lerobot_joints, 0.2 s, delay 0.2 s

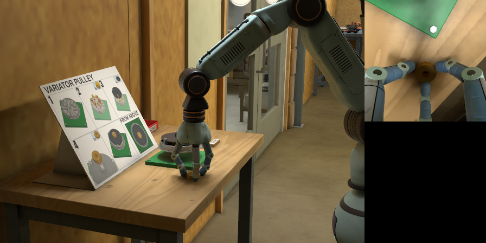R joints -31 18 102 -7 51 -145, 396 241 15, 0 0 -100, -100 0 0, 38, tips 0 -27 147, 23 14 146, -23 14 146. Torso joints 176. Base. Camera -123 1498 486, 39 -89 -23, -92 -40 0
{"j1.pos": -31.0, "j2.pos": 17.9, "j3.pos": 102.3, "j4.pos": -7.4, "j5.pos": 50.6, "j6.pos": -144.8, "grip.pos": 27, "thumb_x.pos": 0.0, "thumb_y.pos": -27.3, "thumb_z.pos": 146.6, "index_x.pos": 23.3, "index_y.pos": 13.9, "index_z.pos": 146.2, "middle_x.pos": -23.1, "middle_y.pos": 13.7, "middle_z.pos": 146.2, "t1.pos": 176.4, "forward.pos": 0.0, "left.pos": 0.0, "turn_left.pos": 0.0}

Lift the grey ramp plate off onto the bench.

{"j1.pos": -31.1, "j2.pos": 16.5, "j3.pos": 101.3, "j4.pos": -7.1, "j5.pos": 53.1, "j6.pos": -145.0, "grip.pos": 31, "thumb_x.pos": 0.0, "thumb_y.pos": -30.3, "thumb_z.pos": 146.6, "index_x.pos": 25.6, "index_y.pos": 14.7, "index_z.pos": 146.3, "middle_x.pos": -25.4, "middle_y.pos": 15.0, "middle_z.pos": 146.3, "t1.pos": 176.4, "forward.pos": 0.0, "left.pos": 0.0, "turn_left.pos": 0.0}
